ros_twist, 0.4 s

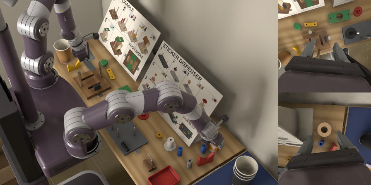R 588 -332 90, 41 12 -90, 28 -96 0, 78. L 319 270 198, 32 -14 -94, -41 -91 -1, 60. Base. Camera -166 -949 1504, 34 55 -76, 85 -53 -1

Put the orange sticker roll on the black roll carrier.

right_twist: {linear: {x: 0.053, y: 0.013, z: -0.116}, angular: {x: 0.00, y: 0.00, z: 0.00}}
right_gripper: {position: 0.078}
left_twist: {linear: {x: 0.000, y: 0.001, z: -0.001}, angular: {x: 0.00, y: 0.00, z: 0.00}}
left_gripper: {position: 0.060}
cmd_vel: {linear: {x: 0.000, y: 0.000}, angular: {z: 0.000}}
